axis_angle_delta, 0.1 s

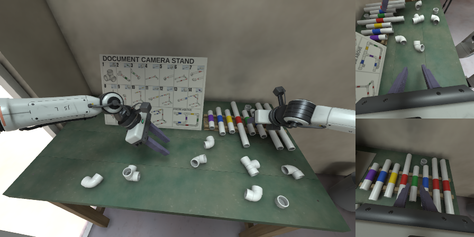R 542 -445 76, 62 -17 -77, -26 -97 0, 36. L 477 -24 77, -9 -57 -82, -99 16 0, 48. Base. Head -10 44. Camera 151 -14 537, 71 -12 -69, -17 -98 0

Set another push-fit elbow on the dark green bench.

right position: 0.0 0.0 0.0
left position: -0.6 5.3 0.5; rotation: 0.00 0.00 -1.00 4.0
base: 0.0 0.0 0.0
